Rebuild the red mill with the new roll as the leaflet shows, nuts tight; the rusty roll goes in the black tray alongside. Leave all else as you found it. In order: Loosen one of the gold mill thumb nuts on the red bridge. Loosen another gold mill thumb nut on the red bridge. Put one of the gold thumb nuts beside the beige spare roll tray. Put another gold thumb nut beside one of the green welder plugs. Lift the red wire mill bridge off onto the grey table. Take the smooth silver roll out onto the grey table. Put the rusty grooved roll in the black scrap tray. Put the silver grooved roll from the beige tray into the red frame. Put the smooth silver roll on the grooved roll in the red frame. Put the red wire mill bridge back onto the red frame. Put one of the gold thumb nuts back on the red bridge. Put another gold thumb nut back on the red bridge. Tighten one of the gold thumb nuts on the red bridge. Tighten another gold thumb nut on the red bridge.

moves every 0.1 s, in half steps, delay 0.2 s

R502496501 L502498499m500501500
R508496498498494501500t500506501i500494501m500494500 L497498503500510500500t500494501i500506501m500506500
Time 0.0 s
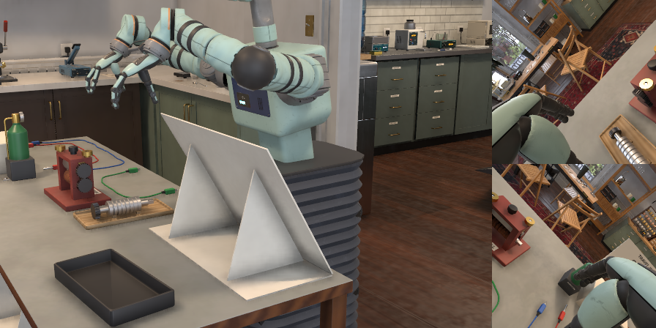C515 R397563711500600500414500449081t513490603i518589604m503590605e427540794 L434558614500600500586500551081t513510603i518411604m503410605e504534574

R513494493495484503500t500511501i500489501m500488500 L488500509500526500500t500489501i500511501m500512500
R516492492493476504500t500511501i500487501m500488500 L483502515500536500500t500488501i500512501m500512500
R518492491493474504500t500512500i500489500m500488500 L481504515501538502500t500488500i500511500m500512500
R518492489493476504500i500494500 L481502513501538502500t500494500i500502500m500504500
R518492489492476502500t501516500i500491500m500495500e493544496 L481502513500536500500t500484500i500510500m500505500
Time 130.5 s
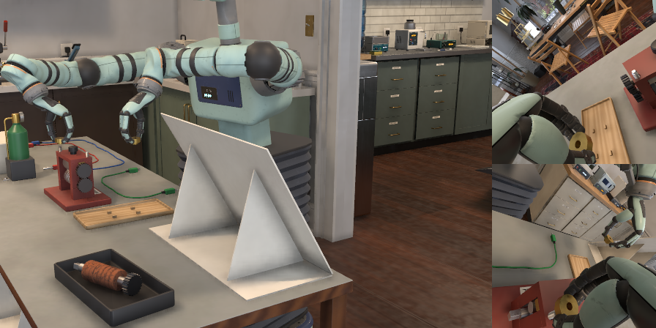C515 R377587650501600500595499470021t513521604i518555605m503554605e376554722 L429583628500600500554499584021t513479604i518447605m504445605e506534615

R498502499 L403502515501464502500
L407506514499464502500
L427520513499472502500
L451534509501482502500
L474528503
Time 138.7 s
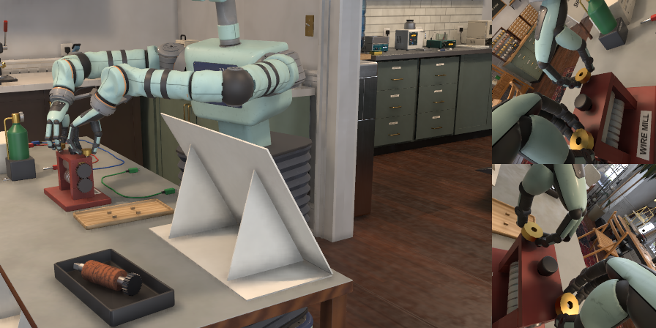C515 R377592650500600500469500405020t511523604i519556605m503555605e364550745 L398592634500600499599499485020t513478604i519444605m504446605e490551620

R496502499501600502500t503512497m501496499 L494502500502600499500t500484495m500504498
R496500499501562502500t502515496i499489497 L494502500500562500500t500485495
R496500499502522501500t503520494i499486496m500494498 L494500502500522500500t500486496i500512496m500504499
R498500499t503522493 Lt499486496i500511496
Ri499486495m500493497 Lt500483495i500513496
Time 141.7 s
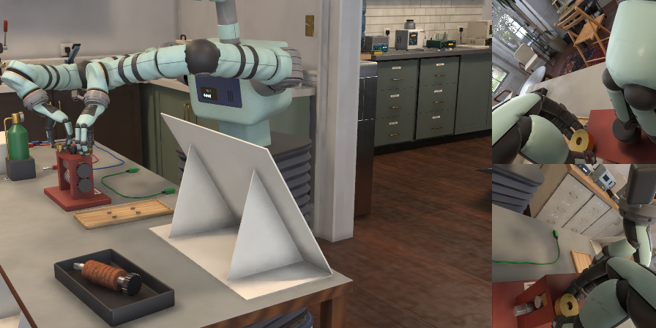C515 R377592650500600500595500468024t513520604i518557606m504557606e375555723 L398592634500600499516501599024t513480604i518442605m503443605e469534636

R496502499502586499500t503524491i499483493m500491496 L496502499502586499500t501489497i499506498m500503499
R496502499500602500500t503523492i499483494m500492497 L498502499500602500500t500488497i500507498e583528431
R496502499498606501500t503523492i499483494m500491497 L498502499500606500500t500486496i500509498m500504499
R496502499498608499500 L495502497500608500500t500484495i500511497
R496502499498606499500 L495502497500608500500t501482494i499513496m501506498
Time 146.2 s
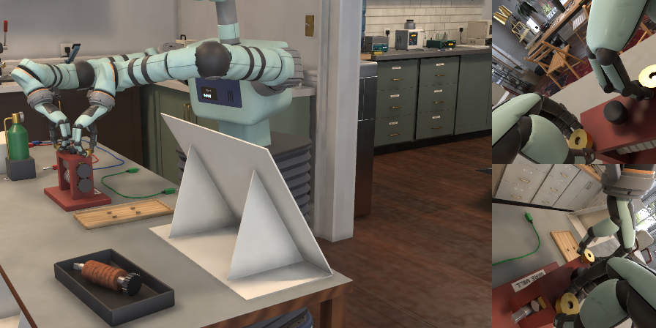C515 R376592650499600502570502429021t512523604i518556606m503556605e370556733 L398592635501600500558500581021t514476604i517443605m503444605e476535630

R495500497498606499500m501491497 L495502495500606500500i500516495m501507498
R496500499498606499500i498482494m501492498 L495502495500606500500
R496502499498604499500t503522493i498484495m501494499 L495500495502606501500
R496502499498606501500t503519494i499485495 L493500498502606501500
R496502499500606500500t503515495i499487496m500495498e523454438 L493502498501606502500
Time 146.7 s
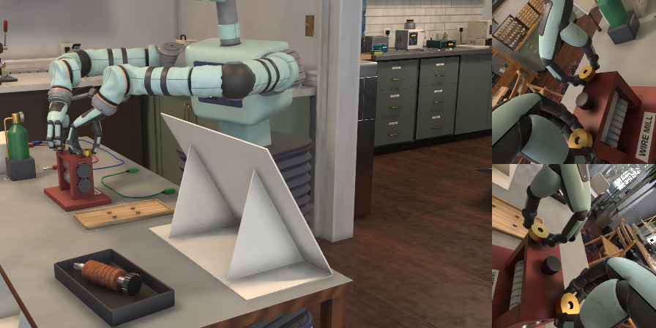C515 R377592650500600501478501403020t512523604i518556605m503555605e364549746 L398592634501600499600499495020t514476604i518443605m503444604e490547620

R496502499500606500500t503511497i499490497m500496498 L493502498501608502500
R494502500500600500500t503508498i499492498m500497499 L492500500502600499500
R496500499501562502500t502507499i499493499m500498500 L492500500502562499500
R496500499502522501500m500499500 L492500502500524500500t499477492i499514496
R498500501502504499500t502511498i499493498
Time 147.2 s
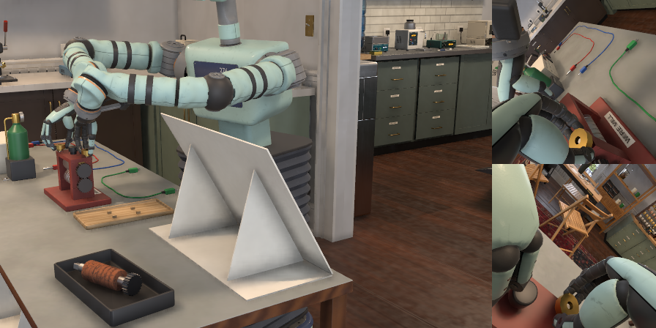C515 R376592650500600499408500460021t513521604i518555606m503555605e370539732 L398592634500600500555500417020t514476604i518444605m503444604e478554628

Rt502509498i499495498 L492500502500500500500t499478492i499513496m501506498
Rt502506498 Lt499480493i499511497m501505498
R496502499t502504499i499495499m501499500 Lt499482494i499509497m500504498
Rt502506499 L494502500t499484495i499508498m500504499
hold
Rm500499499
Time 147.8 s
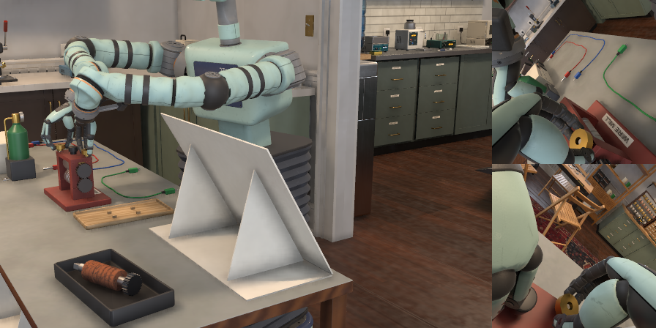C515 R376592650500600500407500464022t513521604i518556606m503556605e371538729 L398592634499600500551500414020t513477604i519444605m504444604e475554630

hold
Rt501505499 Lt499486496i499508498m500504499
R496502501500496500500t501502499i500498499m500499500 L494500500500496500500t499494498i499503499m500502499
R496502501500488500500t500499500i500501500m500500501 L492502500499488498500t500501500i500499500m500499500
R496502501499456498500t500499500m500501500 L492502500499454498500t500501500
R498502501499418498500t500498500i500502500m500502500 L494502500499418498500t500501500i500498500m500498500
R498502501500398500500t500498500i500502500m500503500 L496500499500400500500t500501500i500498500m500497500
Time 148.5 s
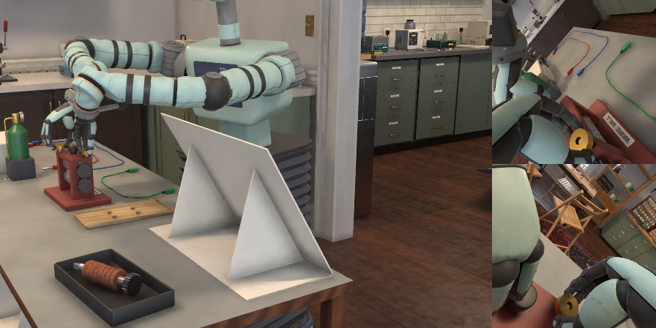C515 R376592650500600500408500460024t513520604i518556606m503556606e371538730 L398592634499600499555500416022t513478604i518443605m503444605e476554629

R496502501500394500500t500496500i500504500m500505500 L498500501502394501500t501502500i500497500m500496500
R496502501499394498500t500498500i500504500 L499500502502394501500t501502500m500498500
R496502501499392498500 L496502501501396502500i500499500
R494502500499394498500t500501500i500501499 L496502499501394502500t500502500
R493502498499394498500 L496500499501394502500t499501500m500499500
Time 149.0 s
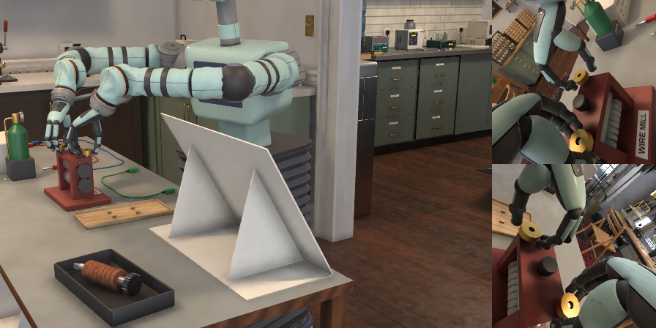C515 R377592650500600502484501401032t513517604i518562606m503561606e364547745 L398592634501600499600499501029t514481605i519439605m503440605e490548620

R495502497499394496500i500499500m500499500 L496500499500394500500i499500500
R498502499499394496500 L495500497499392498500
R496502499499394498500t499500500 L495500497499392498500e438452555
R496500499500396500500 L496500499498396499500
R498500499500430500500 L496498501498430499500
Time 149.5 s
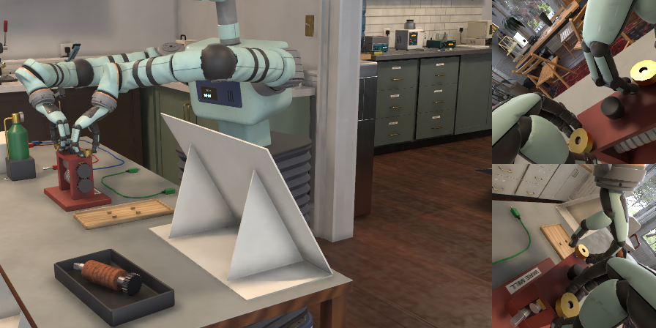C515 R376592650500600501567500426031t513518604i518561606m503561605e368555737 L398592634500600501561499579031t513482605i518439605m503439605e480537627

R499502498501472502500 L496498501498472499500
hold
hold
R494500500500504500500t500502500i500496500m500498500 L494500502499502498500t500498500i500501500m500501500
R494500500500506500500t500505500i500494500m500495500 L494502500499506498500t500494500i500505500m500504500
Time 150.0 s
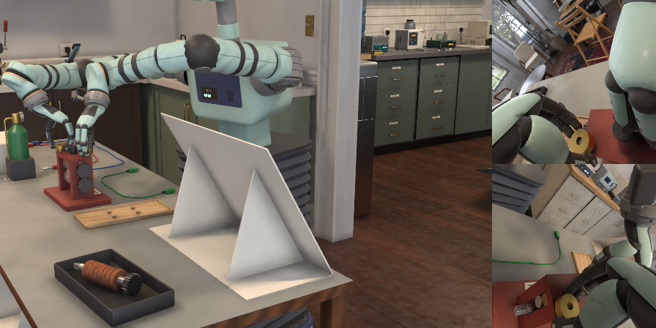C515 R377592650500600500595500470031t513517604i518561606m503561605e376554722 L398592634499600500514500599031t513482605i518439605m503439605e469532637

R496502499502506499500m500495500 L496502499499508498500
R497502497502514499500t500502500i500497499m500499500 L498502499502514499500i500505500m500504500
R495502497500550500500t501505499i500494498m500499499 L496502499502548499500t500495499i500502500m500500499
R496502499500586500500t501514496i499489497m500496498 L496502499500586500500t501485496i500508498m500502499
R496502501500602500500t502522493i499484495m500493497 L496502499500604500500t502476491i500514495m500505498
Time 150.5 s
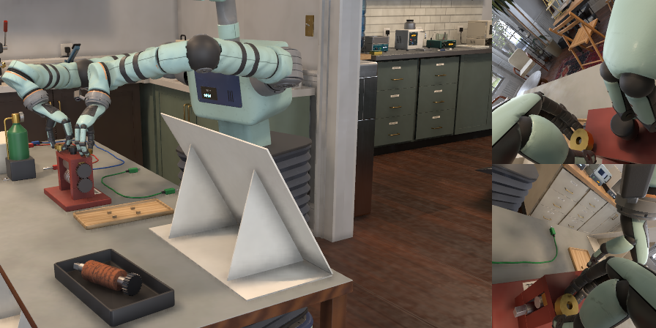C515 R376592650500600501591501458024t513520605i518557606m503557606e374554724 L398592634500600500526500597024t513479605i518442606m503443605e470532636

R496502499498606501500t503523491i499482494m500493497e467470579 L498500499500608500500t501476491i499515494m500506498
R498502499498606499500t504523491i499481493m501492497 L497500497500606500500t501476491i499516495m500508498
R498502499498606499500m501493498 L495500495501606502500
R498502499498606499500 L495500495502606501500m501508498
R498502499498606499500t505524492i499482494 L495500495502606499500t500476491m501507498
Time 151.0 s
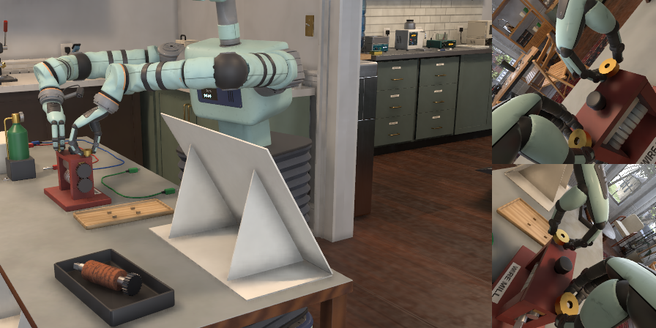C515 R376592650500600502517502402020t511523604i518556605m503555604e365551744 L398592635501600499594499534020t514476604i518444605m503444604e487541622

R496500499500606500500t505522493i499483495 L493502496501606502500t499479492i499513495m501506498
R496500499500606500500t506521493i499484495m500494498 L493502498502606501500t498482494i499511497m501504499
R497502497501606502500t505518494i498485495m500495498 L493500498502608499500t498485495i499509497m501503499
R495502497501600502500t505514496i498488496m500496499 L491500498502600501500t498486496
R496500499501562502500t505511497i499490497m500498499 L492500500502564501500t498487497i499509498m500503499
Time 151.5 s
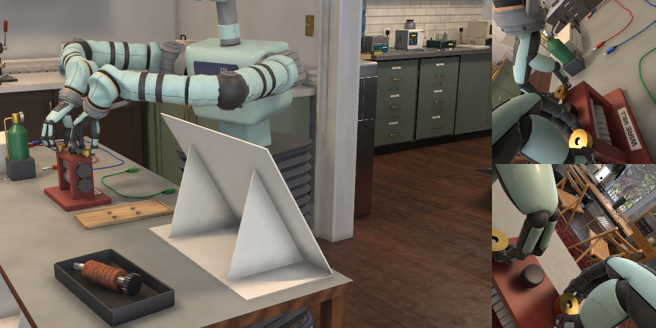C515 R376592650501600500434501425020t511523604i519556606m504555605e367540739 L398592634500600499585499448020t515477604i518444605m503444605e486553622

R498500499501522502500i500491498m500499500 Lt498485495i499510497m500504498
Rt503511498i500492498 Lt498481493i499512496m500505498
Rt503514496i499490497m500498499 Lt498482494i500511497m500504499
Rt503518495i499487496m500496499 L496502499t498479492i500512496m500505498
Lt498479493
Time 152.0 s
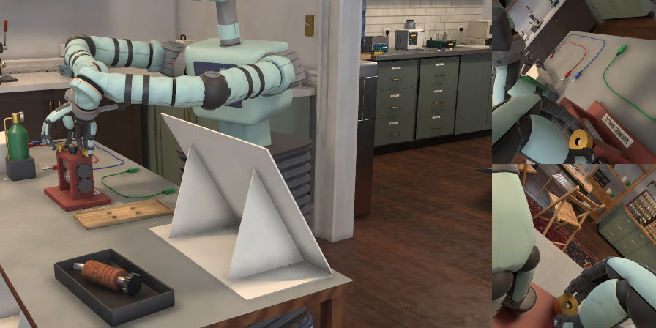C515 R376592650500600499407500464022t513522604i518556606m503556605e372536729 L398592634500600500551500414020t514477604i517444605m503445604e475554630

Rt504517495
hold
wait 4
Lt500480493
R496502499502494499500t502508498i500494498m500498499 L494500500500494500500t500490497i499505498m500503499
R496502499502482499500t500499500i500501500m500501500 L491500498500482500500t500501500i500499500m500499500
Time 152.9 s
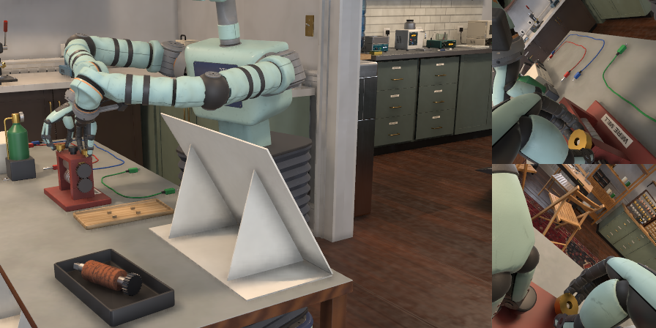C515 R376592650500600499407500464021t512522604i518556606m503555605e372536729 L399592634499600500551500414020t513477604i518445605m503444604e475554630

R498502499500448500500 L491500498500448500500
R498502499499412498500t499499500i500502500m500502500 L493500498499414498500t500501500i500499500m500498500
R496502501499396498500t500498500i500502500m500502500 L496500499500398500500t500501500i500499500m500497500
R496502501499394498500t500497500i500503500m500503500 L496502501501394502500t500502500i500498500m500497500
R494502502500394500500t500497500i500503500m500503500 L497502503502394501500t500503500i500498500m500499500
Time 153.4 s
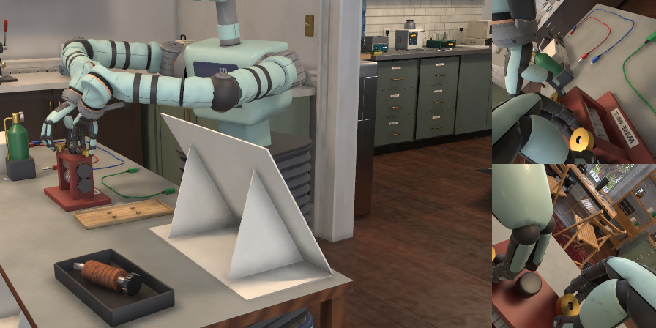C515 R377592650500600501426501432025t512520604i518558606m503557605e368540737 L398592634501600499579499439024t512479604i519442605m503443604e484554623

R494502500498394499500t500499500m500503500 L498502501502394501500t500502500i500499500
R494502500498394499500 L496500501501394502500
R494502500499394498500m501501500 L496500499500394500500i499500500m500499501
R496502499501394498500 L496500499500394500500i499499500
R498502499499394498500 L496500499498394499500e446454545
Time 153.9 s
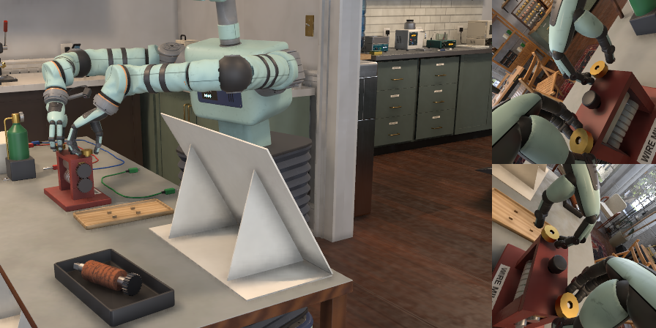C515 R376592650499600501517501402031t512518604i518561606m503561605e364549745 L398592634500600500594500534029t512482604i519440605m503441604e488541621

R498502499499392498500 L496500499498394499500m500499500
R498500499501400498500 L496500501498400499500
R498500499500438500500 L496500501498438499500
R498500499501478502500 L496500501499478498500
hold
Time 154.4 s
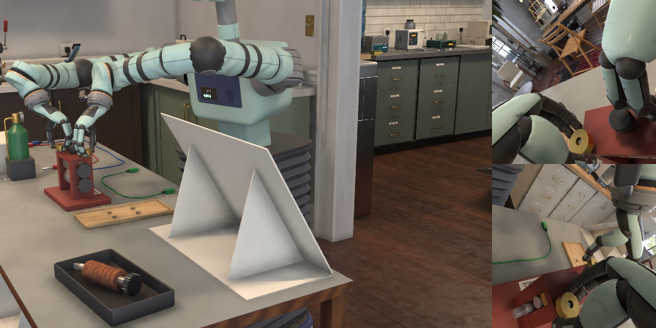C515 R376592650501600500592499460031t512518604i518561606m504561605e373554725 L398592634500600500524500597031t512482604i518439605m503439605e471532635

hold
R498502499502502499500t500502500i500496499m500497500 L496500499499502498500t500497500i500502500m500503500
R497502497502506499500t500504500i500494499m500495500 L496500499499504498500t500495500i500504500m500505500
R495502497500508500500t500504500m500495500 L496500499500508500500t500495500i500504500
R496502499500514500500t500504500i500497500 L496502499500516500500t500499500i500500501m501500500
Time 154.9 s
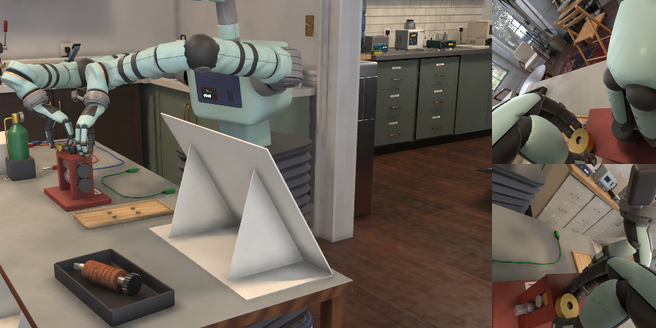C515 R376592650500600500595500469030t512518604i518561605m504561605e375554722 L398592634500600500515500599030t512482604i518439605m503440605e469532637

R496502499500544500500t501507498i499496499m500499499 L496502499500550500500t501491498i500505499m500502499
R496502499500576500500t502515496i499491498m500497498 L496502499500586500500t502481494i500511496m500505498
R496502499500590500500t503521493i499486496m500494498 L496502499500602500500t502475491i499515495m500507497e583526429
R498500499499592498500t503522492i499485495m500493498 L498502499500606500500
R498502499498592499500m500494498 L497502497502608499500t501476491i499515495m501508497
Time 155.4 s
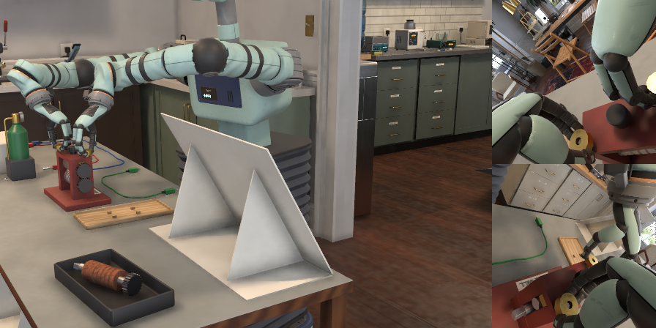C515 R376592650499600501584501446023t512522604i518557605m504556605e370555732 L398592634501600500542500591023t513478604i518442605m503443605e476534630

R496502499498592499500t503524492i499483495m500492498 L495502497502608499500i500516495m501508498
R496500499498592499500i499484495 L495500497501606502500
R496502499499592498500 L495502497501606502500
R496502499499592498500t502521493i499486496m501494498 L493502498502606499500
R496502499500592500500t502516495i499490497m501496498 L493500498502606499500t501478491i498514495
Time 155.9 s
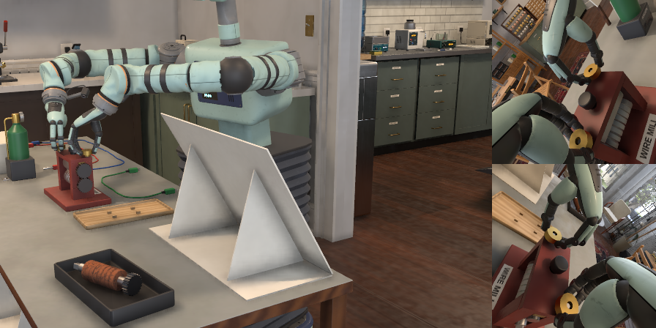C515 R377592650500600501504501400020t512523604i518556605m503554605e364548746 L398592634501600499600499504020t513476604i518444605m503444605e490545620

R496502499500594500500t502511497i499492498m501497499 L493500498502606501500t501479492i498513496m500507497
R495502497500588500500t502508498i499494498m501498499 L494502500502600501500t500480493m500506497
R495502497501554502500t502507498i500494498 L492502502502562501500
R496500499t502510498i500493498m500497499 L492500502500522500500t499478492i500515495
R496500501502504501500t503516496i500491498m500496499 Lt499477491m501506498
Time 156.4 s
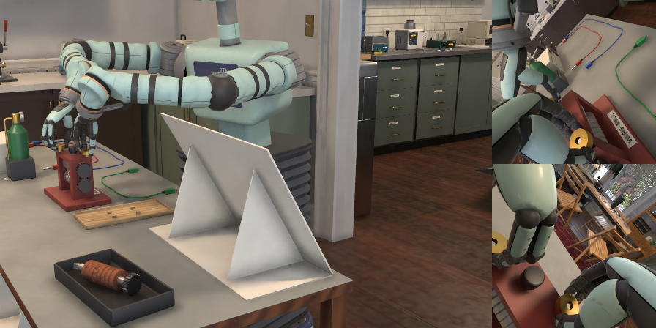C515 R377592650501600499427500432021t511522604i518556605m503555605e367540737 L398592634499600500559500419020t515476604i517443605m503445605e478554628

Rt504520494i499488496m500494498 Lt499476491
Rt504521494i499487496
R496502499t503515496i499490497m500495498 Lt500482494i499511497m500505498
R496502499499494498500t501505499i500497499m500499499 L494500500502494499500t500494498i499504499m500502499
R496502499499482498500t500499500i500501500m500501500 L494500500502482499500t500501500i500499500m500499500
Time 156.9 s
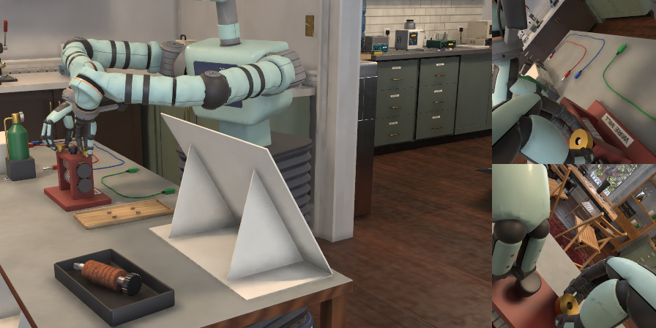C515 R377592650500600500421500438020t511522604i518555605m503555605e368539735 L398592634499600499551500414020t513477604i518444605m503445604e475554630

R496502501500454500500t500499500i500502500m500502500 L494502500499448498500i500499500
R498502501502424499500t500498500i500502500m500502500 L493502498499414498500t501501500i500498500m500498500
R498502501502410499500t499498500i500502500m500503500 L496500499500398500500t501501500i500498500m500497500
R496502501499406498500t499497500i500503500m500503500 L498500501501394502500t501502500i500497500m500497500e564448461
R494502502498406499500t500498500m500503500 L499500502501394502500
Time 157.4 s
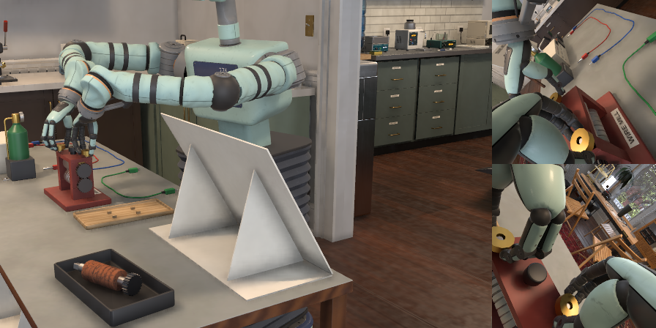C515 R377592650500600501446501416025t512520604i519558605m503557605e366542741 L398592634501600499579499439025t513480604i518442605m503444605e484553623

R494502500498408499500 L497502503502394501500i500500499
R494502500499408498500t501500500i499501500 L496502499502394501500t500501500i500501500m500499500
R496502499499406498500t501500500 L495500497500394500500t499501500i499500500
R495502497499406498500 L496500499498394501500m500499501
R496502499500408500500 L496500499498394499500
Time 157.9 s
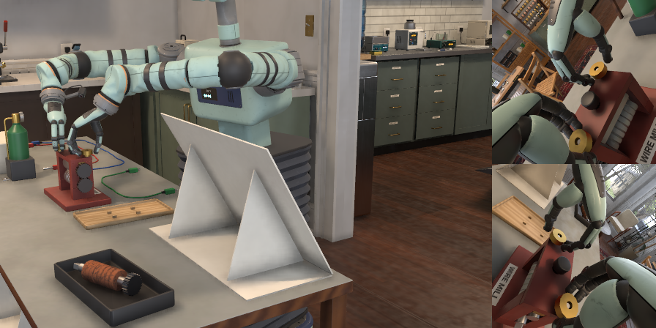C515 R377592650500600501531501405031t512518604i518561605m503561605e365551744 L398592634500600500594500534029t514482604i518440605m503440605e488539621

R496502499500408500500 L496500499499394498500
R496502499500414500500 L496500499498400499500
R498500499501446502500 L496498501498438499500
L496498501499478498500
R498502499 L496500501499496498500
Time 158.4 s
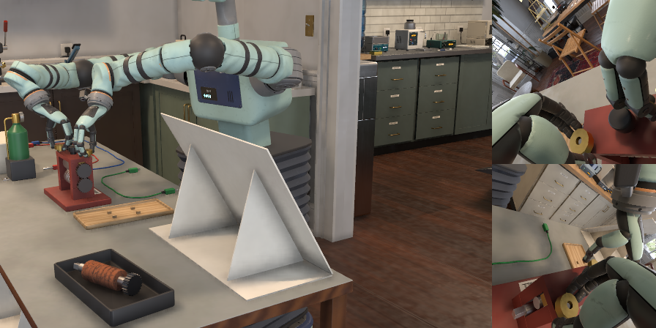C515 R376592650501600499592499462031t512518604i518561605m503561605e374555725 L398592634500600500524500597030t513482604i517440605m503439606e471530636

hold
hold
hold
Rt500505500i500495500m500495500 L496502499499502498500t500495500i500504500m500505499
R496500499502504499500 L496502499500504500500
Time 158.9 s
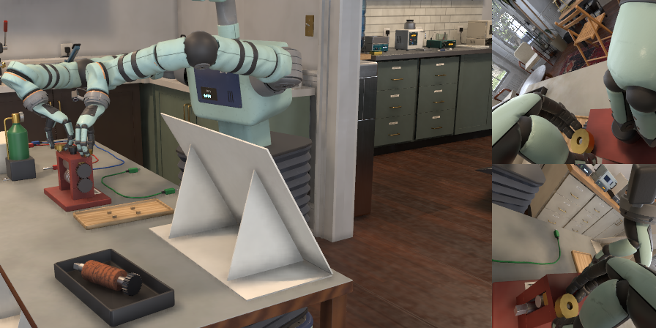C515 R377592650500600500595500469031t512518604i518561605m503561605e375554722 L398592634500600500514500599030t513482604i517440605m503439606e469530638

R496500499500506500500t500505500i500495500m500495500 L496502499500506500500m500504500
R498502499500514500500t501506499i500497499m500499500 L496502499500514500500i500501500m501500500
R496502499500550500500t502514496i500492497m501497498 L496502501500550500500t501490498i500505499m500502499
R496502499500588500500t503522493i499487496m501495498 L496502499502586499500t501484495i500509497m500504498
R496502499499604498500t503522492i499486495 L496502499502602499500t501482494i500511497m500506498e584526426
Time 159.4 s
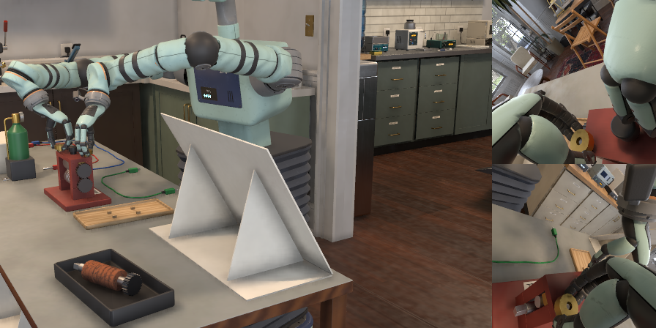C515 R377592650499600500593501463023t512521605i518557605m503556605e374554724 L398592634500600500521500598024t513480605i517442605m503444605e470530637

R498500499498606499500t503523492i499485495m500494498 L498502499500606500500t501481494i500512497
R498500499498606499500t503524491i499483494m500492497 L498502499500608500500t501479493i500513496m501507498
R498502499498604499500t504524491i499484495e489458530 L495502497500608500500t501478492i499515495
R498502499498604499500m500493498 L495502497502606501500t502477492i499517495m500510497
R498502499499606498500 L495500497502606501500t502476491i499516495
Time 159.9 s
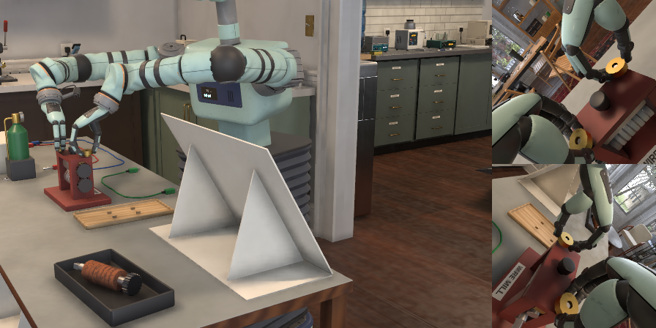C515 R376592650499600501527501404020t511523604i518556605m504555604e365551744 L398592634501600499590499543021t513477604i518443605m503444605e487538622

R496502499500606500500 L493500498502606501500
R495502497500606500500 L493502498502606499500
R495502497500608500500t505521493i500485496m500494498 L494502500500606500500t501477492i500514496m501506498
R496500499501600502500t505520493i500486496 L494502500502598501500t500479493
R496500499501562504500t505519494i500487496m500495498 L494502502502562501500t499480493i499513496m501505498
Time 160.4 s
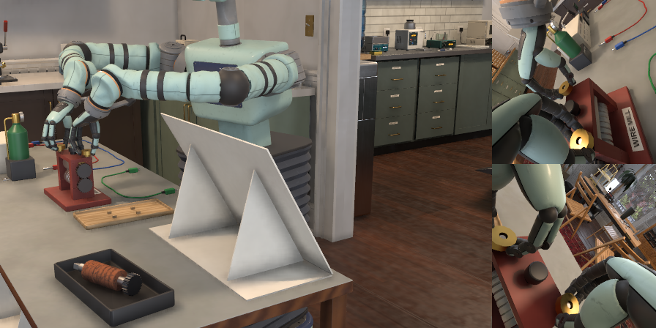C515 R377592650501600500434501425020t511523604i517556605m503555605e366541739 L398592634500600499585499447020t514477604i518444605m503446605e486551622

Rt503516495i499490497m501496498 L494502502500524500500t499483495i499511497
Rt503514496i499492498m501497499 Lt499485495i499509497m500504498
Rt503512497 Lt499486496i500508498
Rt503509498i499494499m500498500 L494500500499498498500t499489497i500506498m500503499
R496502499502494499500t501503499i500498499m500499499 L494500500499494498500t500496500i500502500m500501500
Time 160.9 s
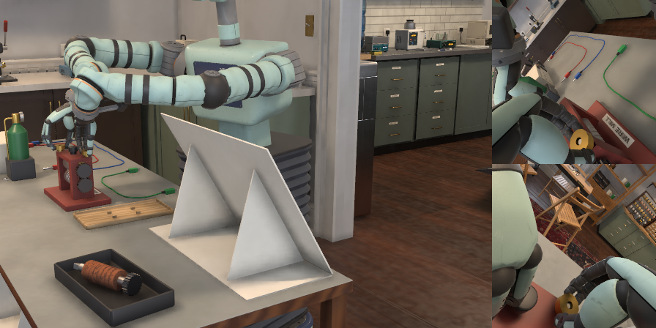C515 R377592650500600499407500464021t512523604i518556605m503555605e371537729 L398592634499600500551501414021t514478604i518444605m504445605e475553630

R496502499502482499500t500500499i501500500m500501500 L496502499499482498500t501500500i500499500m500499500
R496502499501448498500t500499500i500501500 L496502499500448500500t500501500i500499500m500499500
R498502499499414498500t500499500i500502500m500502500 L495502497500412500500t500501500i500498500m500498500e584484441
R498502501500398500500t499499500i500503500m500503500 L496502499500398500500t500501500i500497500m500497500
R497502503500394500500t499498500i500503500m500504500 L498500501500396500500t500503500i500496500m500496500
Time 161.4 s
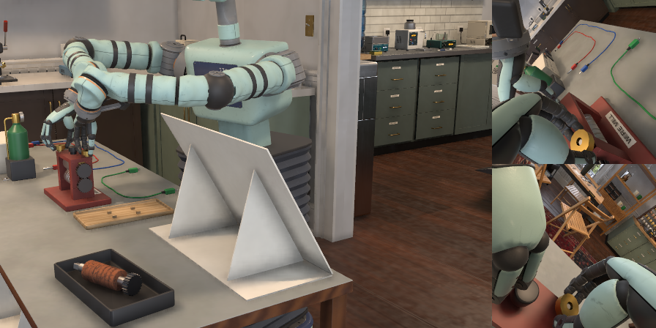C515 R376592650501600500416501446024t512520604i519557605m503557605e369539733 L398592634500600499567499426025t513480605i518443605m503444605e480553626

R494502502499392498500m500503500 L498502501502394501500i500498500
R492502500499394498500t500498500 L496502501502394501500m500498500
R494502500498394499500 L496502499501394502500
R496502499499394496500t501499500 L495500497500394500500m500499500
R496502499499394498500i499500500 L496500499500394500500t499500500
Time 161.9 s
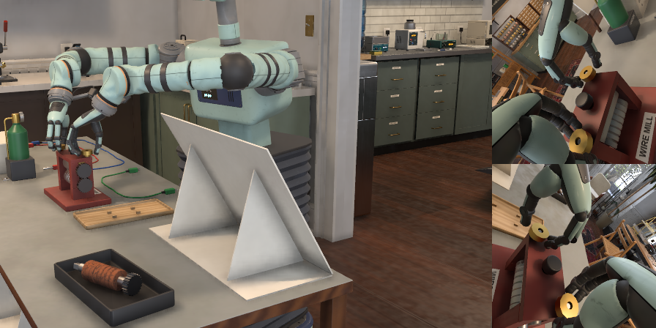C515 R377592650499600502498502400030t512518604i518561605m503561605e364548746 L398592634501600500599499515031t513483605i518439605m503440605e489540620

R496502499499394498500 L496500499498394499500
R498502499501394498500 L496500499498394499500
R498500499499402498500 L496500499498400499500t500499500
R499500498500438500500 L496500501498438499500
L496498501497478497500
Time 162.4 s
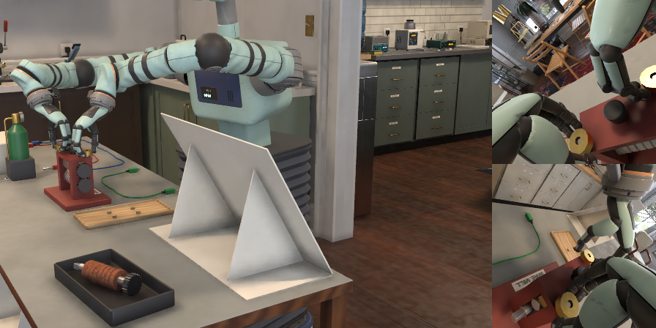C515 R376592650500600500583500444031t513517604i517561605m503561605e371555730 L398592634500600501541499591032t512483605i518439605m503439605e474530633

R498502499502496501500
hold
hold
hold
hold
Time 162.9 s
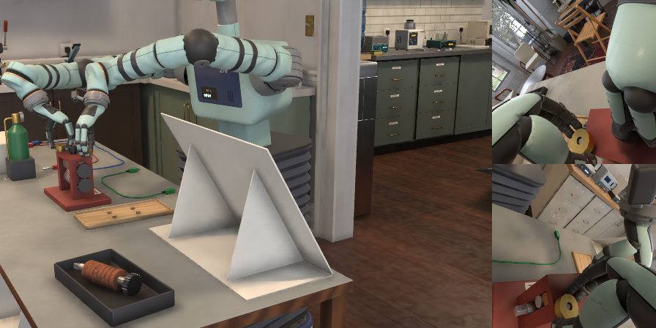C515 R377592650500600500595500470031t513517604i517561605m503561605e376554722 L398592634500600500514500599031t513482605i518439605m503439605e468528639

hold
R495500497
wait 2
R498502499
hold
R496502499500502500500t500505500i500495500m500496500 Lt500494500i500505500m500505500
L496502499500502500500
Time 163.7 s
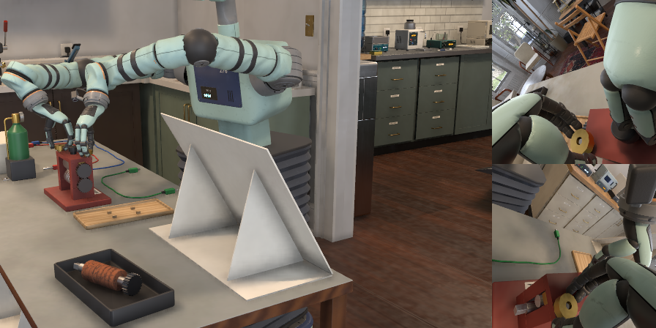C515 R377592650500600500595500469031t513517604i517561605m503561605e376554722 L398592634501600500514500599031t513482605i518439605m503439605e468528639

R496502499500504500500i500495500m500496500 L496502499502506499500i500505500m500505500
R498502499500508500500t500503499i500497499m501500500 L496502499502508499500t501493498i500504499m500501499
R498502499500526500500t501513497i500491497m500498499 L496502499500530500500t501484495i499509497m500503498
R496502499499558498500t502522493i500486495m500495498 L496502499500570500500t502476491i499515495m500506498
R496500499499580498500t503525492i499485495m500494498 L498502499500596500500t502476491m501506498e580514426
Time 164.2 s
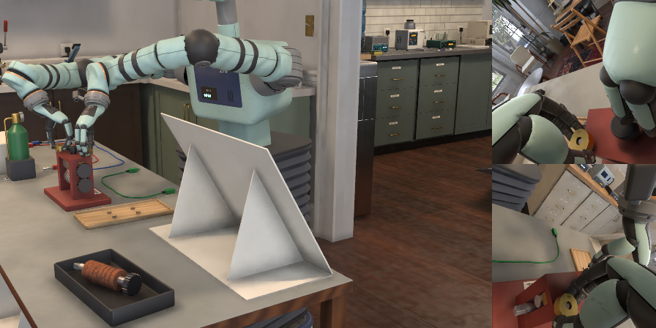C515 R377592650499600500593501463024t512520604i518556605m504557605e375554723 L398592634501600500521500598022t513478605i518443605m503444605e469529638

R498502499500586500500t503521493i499486495 L498502499501606502500t502476491i500516495m501507498
R498502499498586499500t504522492i499485495 L495500497502608499500
R497502497498586499500i499485495 L495502497502606499500
R497500497499586498500 L495502497501606502500
R498500499499584498500 L495502497501608502500
